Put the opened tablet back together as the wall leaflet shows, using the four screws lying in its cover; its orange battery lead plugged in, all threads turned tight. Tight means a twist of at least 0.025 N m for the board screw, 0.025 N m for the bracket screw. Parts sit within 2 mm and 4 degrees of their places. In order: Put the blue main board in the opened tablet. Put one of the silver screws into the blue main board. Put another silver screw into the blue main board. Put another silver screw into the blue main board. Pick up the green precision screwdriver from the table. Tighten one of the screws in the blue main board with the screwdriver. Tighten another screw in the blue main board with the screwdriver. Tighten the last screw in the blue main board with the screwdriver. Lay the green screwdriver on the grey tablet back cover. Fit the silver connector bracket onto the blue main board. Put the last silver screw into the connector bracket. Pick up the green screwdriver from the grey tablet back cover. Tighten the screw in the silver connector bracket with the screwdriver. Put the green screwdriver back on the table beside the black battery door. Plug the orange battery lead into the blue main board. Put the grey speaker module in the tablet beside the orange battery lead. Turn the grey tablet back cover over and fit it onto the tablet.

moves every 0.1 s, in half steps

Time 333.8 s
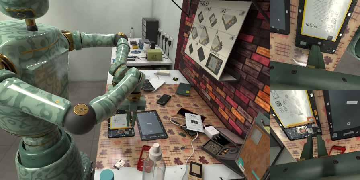C529 R497626399493598481599509510012e461577348 L481632437500600500401500488000e479557506

R498520511 L500528498
R497512507 L500514500
L498510500
hold
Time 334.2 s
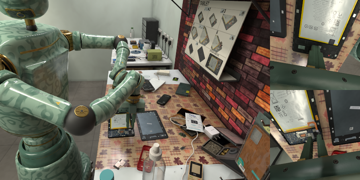C529 R496629400493598481599509511012e460579350 L481636436500600500401500488000e479559506

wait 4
R502498500
hold
hold
hold
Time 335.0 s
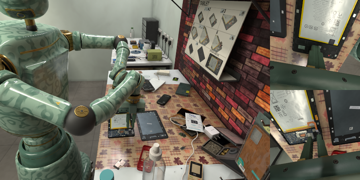C529 R497628400493598482599509511012e460579350 L481636436500600500401500488000e479559506

R499504504500500500488
R499508506
R499512506
R500514502
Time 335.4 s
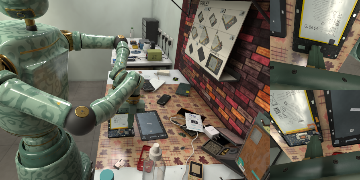C529 R497630401493598481599509511000e460580351 L481636436500600500401500488000e479559506

R500516500
R500516500e492520503
R500516500
R500516500
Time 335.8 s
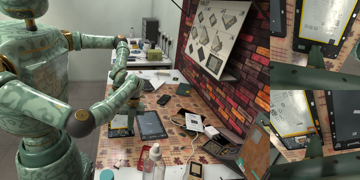C529 R496634401493598482599509510000e459584352 L481636436500600500401500488000e479559506

R500512500
R500512500
R500512500
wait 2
R498518500
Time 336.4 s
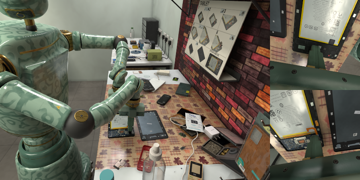C529 R497634401494598482599508511000e459584352 L481636436501600500401501488000e479559506

R498522500
hold
hold
R500506500
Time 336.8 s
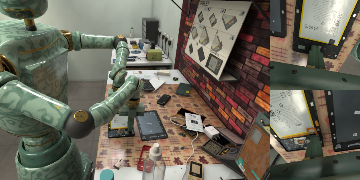C529 R497634401494598481599508511000e459585352 L481636436501600500401501488000e479559506

R496490499
R479468497
R463452494
R471464495
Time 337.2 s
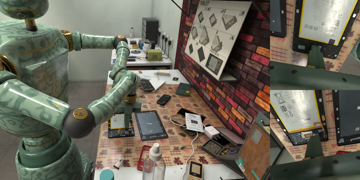C529 R492628401494598481599508511000e460580348 L481636436500600500401500488000e479559506

hold
hold
hold
R497498454505520495537
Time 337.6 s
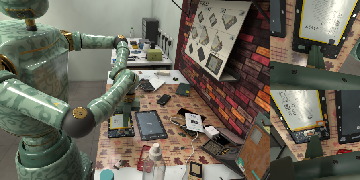C529 R491627400493598482599508510000e460579347 L481636436500600500401500488000e479559506

R493496410509540492500e466506404
R494496386511550492500e451508388
R492498390511550492500
R494498390511550490500
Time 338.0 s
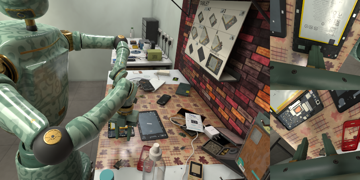C529 R490626377496600492597502475037e451580326 L481636436500600500401500488000e479559506

R493500392511548492500
R494502400509546492500
R496508415507540493500
R498522448505524495500e459516470
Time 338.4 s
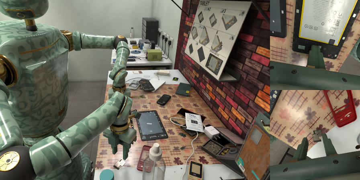C529 R489627358500600499585499447037e437579309 L481636436500600500401500488000e479559506

R499532480e477524494
R500524498e495516505
Re501506504
hold
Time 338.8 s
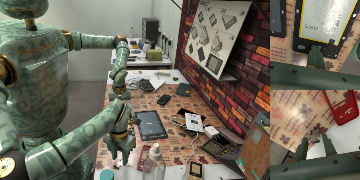C529 R489631357500600500584500446037e434583308 L481636436500600500401500488000e479559506

hold
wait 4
R502510502500506500500
R503520504500510500500
R502522502
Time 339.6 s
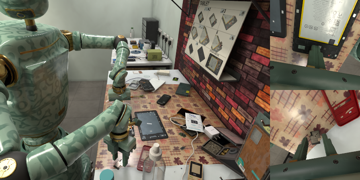C529 R489633357500600500582500443037e434584309 L481636436500600500401500488000e479559506

R500516500
R500510500
R500508500
hold
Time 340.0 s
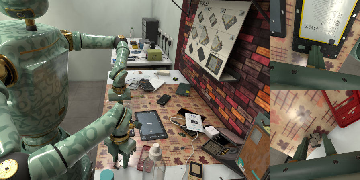C529 R489636357500600500582500442037e434585309 L481636436500600500401500488000e479559506

hold
R500504500500500500497
hold
R502504498498500500497
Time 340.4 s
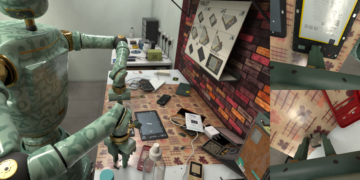C529 R489636357500600500582500442032e434585309 L481636436500600500401500488000e479559506

hold
hold
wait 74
R502502498500500500497
R502502498500500500496
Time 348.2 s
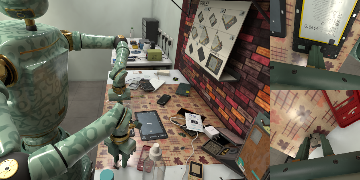C529 R489636357500600500582500442029e434585310 L481636436500600500401500488000e479559506

hold
hold
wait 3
R503472518500492500500
R508448537500482500500
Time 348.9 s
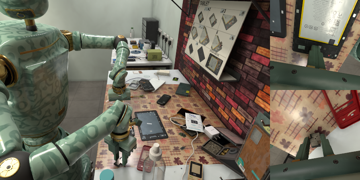C529 R489632359500600500584500446029e435584310 L481636436500600500401500488000e479559506

R515458565500468500500
R518484584500458500500
R517498594500452500500
R518498596500452500500
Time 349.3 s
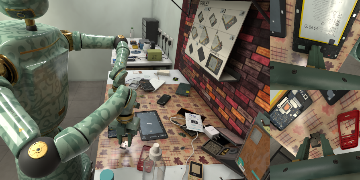C529 R493628377500600500596500473029e445583320 L481636436500600500401500488000e479559506

R519500594500452500500e543516578
R519500594500452500500e538516581
R515502583500456500500e528512574
R514504571500462500500
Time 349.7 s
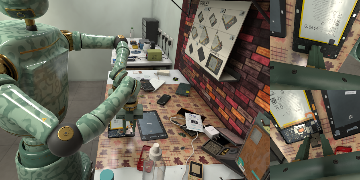C529 R496629395500600499600500507029e454585336 L481636436500600500401500488000e479559506

R507516543502478500500
R503524516
R502518502
R500506500
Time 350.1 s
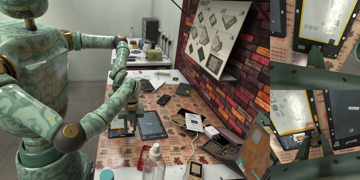C529 R497632399500600500599500513029e454588342 L481636436500600500401500488000e479559506

hold
hold
R500506500
R500510502
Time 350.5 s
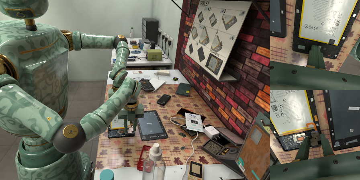C529 R497633399500600500599500513029e454588342 L481636436500600500401500488000e479559506

R499510504
R499508504
hold
hold
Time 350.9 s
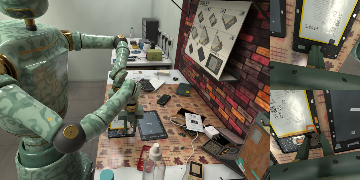C529 R497634400500600500599500513029e454589342 L481636436500600500401500488000e479559506

R500500502
hold
hold
R500500500500500500506
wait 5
R500498500
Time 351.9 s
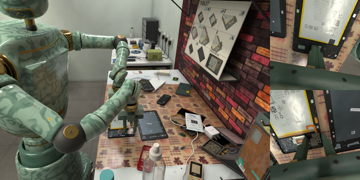C529 R497634400500600500599500513035e454589342 L481636436500600500401500488000e479559506

R500494500
R500490500
R502490500
R502492502
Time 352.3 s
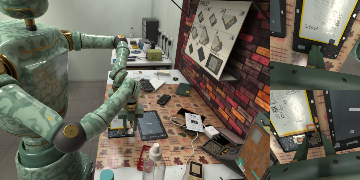C529 R497633400500600500599500513035e454588342 L481636436500600500401500488000e479559506

hold
R500498500
hold
hold
R500500500500500500465
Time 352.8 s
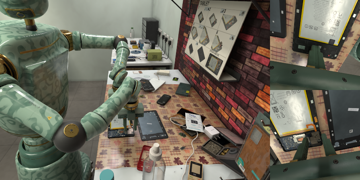C529 R497632400500600500599500513032e454588342 L481636436500600500401500488000e479559506

hold
hold
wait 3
R498502500
R497506496500502500500
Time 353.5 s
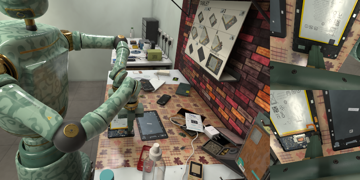C529 R497632400500600500599500513000e454588342 L481636436500600500401500488000e479559506

R497510494
R497512496500502500500
R500512500
hold
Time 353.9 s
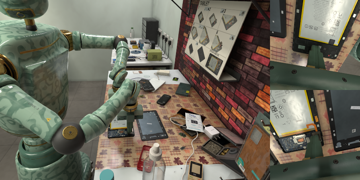C529 R497634399500600500599500511000e453589341 L481636436500600500401500488000e479559506

hold
R500512500
R500518500
R500522500
R500526498
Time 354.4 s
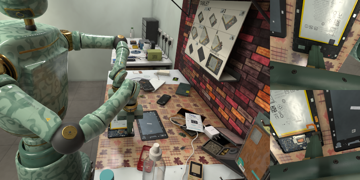C529 R497634399501600500599499511000e453589342 L481636436501600500401501488000e479559506

R500526498
hold
hold
R500510500 L524478486500498502540
R500486500500498500500 L554450469500498502540
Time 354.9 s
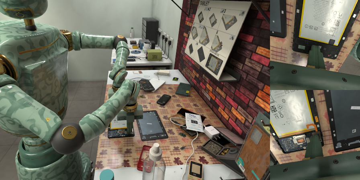C529 R496634399500600500599500511000e453589341 L482635436500600500401500487003e480558505

R498436498505488495500 L583448450500498500540
R491382497512476488500e510452462 L594470440500498500540
R481366495523454478500e493468446 L603482435500498500540
R473376494532434471500e472498440 L603488437500496500520
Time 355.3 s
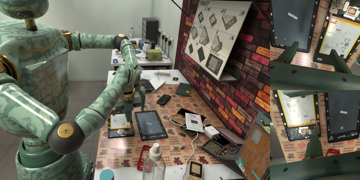C529 R495615399508599509595489529000e454582334 L502627424499600500401499486083e482555492

R468380493537422464500e462514441 L596490442
R466380493539420463500e462518452 L579492451
R463380494539420463500e468518465 L552508469497498496500
R463378494537420464500e478514477 L528522485
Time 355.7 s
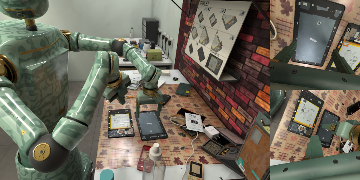C529 R488590397519588543560455566000e447585324 L518627413499600500401499484092e482558475

R459376495536418462500e488508490 L510522496500500498500
R460384492537424464500e495502497
R473426494525452478500 L500500500
R489470498511480492500
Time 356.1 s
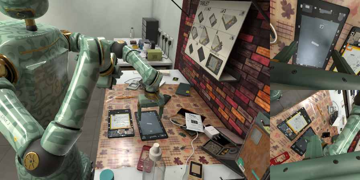C529 R481569395511571569512430570000e445586322 L519629413500600500401500484092e482560473

hold
hold
R498500500 L497520496
L499540492
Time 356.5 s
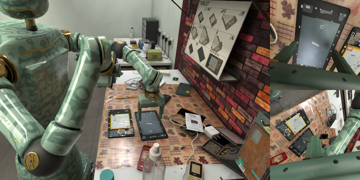C529 R480568395510571570510429570000e446586322 L519631412500600500401500484092e482561473

L499540492
L500524498
L498514500
L498510500
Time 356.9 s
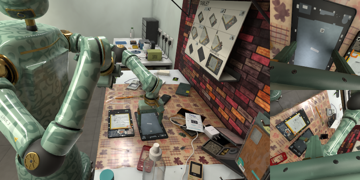C529 R480568395509571570510429570000e446586322 L519637411500600500401500484092e481565471

hold
hold
L500502500
L500500500
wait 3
L498498500
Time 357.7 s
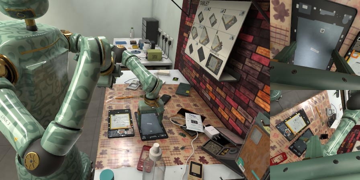C529 R480568395509571570510429570000e446586322 L519637411500600500401500484092e481565471

hold
hold
hold
L500500500500500500518
hold
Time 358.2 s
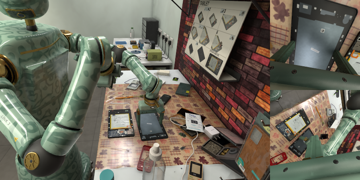C529 R481568395509571570510429570000e446586322 L519637411500600500401500484105e481565471

hold
hold
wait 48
R498498500500500500526 L496462503
L490426504500496502500
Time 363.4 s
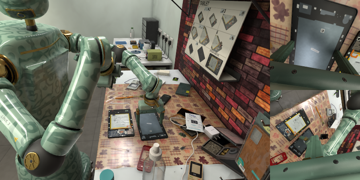C529 R481568395509570570510429570000e446586322 L519635412500600500401500484104e481564472

R498498500 L481424509500472510500
L470450513500446522500
L464466514499430529500
L460472517497426533500
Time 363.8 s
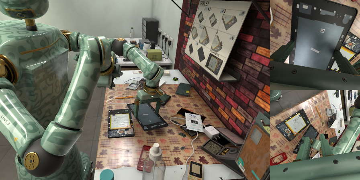C529 R481568395509570570510429570026e446586322 L514623414487599498412488453104e482556476

L458472517497426533500e504476538
L456472517499424533500
L458472515499424533500
L460474515499426533500
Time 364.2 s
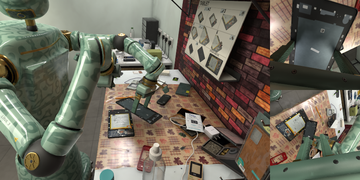C529 R480568395509570570510429570026e446586322 L505618417470594485453472416104e483552485

L460472515497424533500
L462472514497424533500
L462472514499426533500
L464472514499426533500
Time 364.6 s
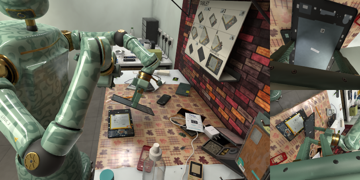C529 R481568395509570570510429570026e446586322 L498613420462586466511467406104e481550500

L465472512497426531500e478480575
R498502502 L466474514497426531500e473476573
R500510512 L466472514497424533500
R502520522 L468474515497426533500
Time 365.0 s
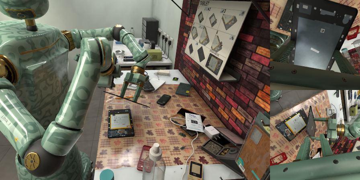C529 R481569396510570570510429570026e446587323 L491607423468578445564475428104e476545516

R503526528 L470474517499426531500
R503528528 L472476517499428531500
R501526528 L474484514499434529500
R500526526e499524529 L476496512498442527500e472462529
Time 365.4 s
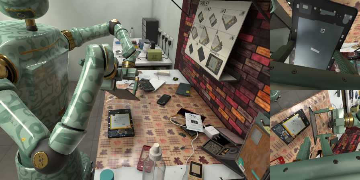C529 R481574402509570570510429570026e446591328 L485603427484572432595493471104e468539528

R501516516e499518520 L485500508499464516500
L494500503499486506500
R500500500
hold
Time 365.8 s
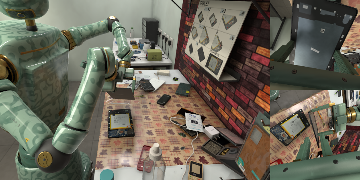C529 R482577404509570570510429570026e446594331 L483603428491571430599500487104e466535529

hold
hold
R498498500
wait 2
R498498498
hold
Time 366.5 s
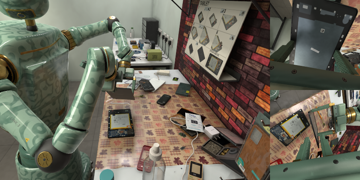C529 R482577404509571570510429570026e446594330 L483603428490571430599500487104e466535529

hold
R497516519
R496532535
R498534535
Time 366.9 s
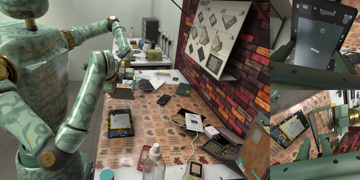C529 R481581409509571570510429570026e445596333 L483603428490571430599500487104e466535529

R500526526
R501518516
R500508510
hold
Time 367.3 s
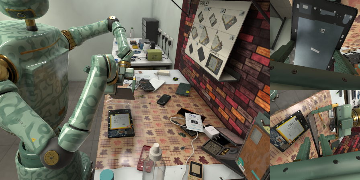C529 R482584412509570570510429570026e444600337 L483603428490571430599500487104e466535529

R498500500
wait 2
R500500500498500498494
hold
R498498500500500500494
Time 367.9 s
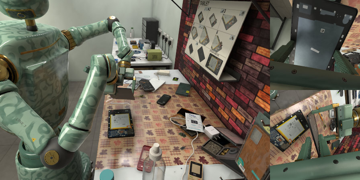C529 R482584412510571570509430570020e444600337 L483603428490571430599500487104e466535529

R498498500
R500498500500500500495
hold
R498500500500500500497
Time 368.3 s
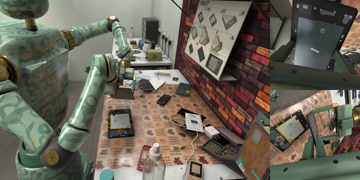C529 R482584412510571570510430570007e445600337 L483603428490571430599500487104e466535529

hold
hold
hold
R500498500500500500497 L500498500500500498490
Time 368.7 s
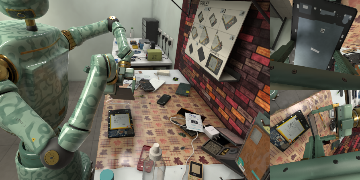C529 R482584412510571570509430570003e444600337 L483603428490571430599501486104e466535529

hold
hold
R498498500502500500504
L499492506
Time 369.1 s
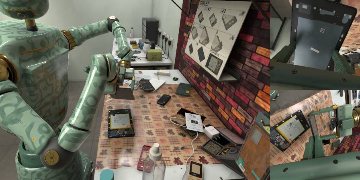C529 R482584412510571570509430570003e445600337 L483603428490571430599500486094e466535529

L501480520
L502476524
hold
L498496502
